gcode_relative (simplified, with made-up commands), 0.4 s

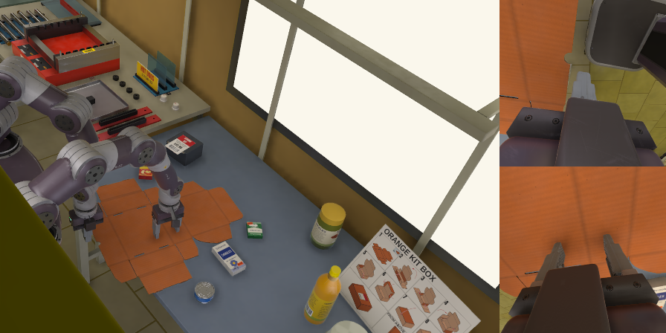R 499 -55 21, 1 0 -100, 100 -1 1, 66. L 254 24 16, 0 -1 -100, -100 0 0, 0. Base. Camera -56 -1058 1358, 49 58 -65, 84 -52 17

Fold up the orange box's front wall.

T1 G91 G1 X-0.2 Y-0.3 Z-12.3
T2 G91 G1 X-0.6 Y0.4 Z-9.8 A0.0 B0.0 C0.0 S0.1
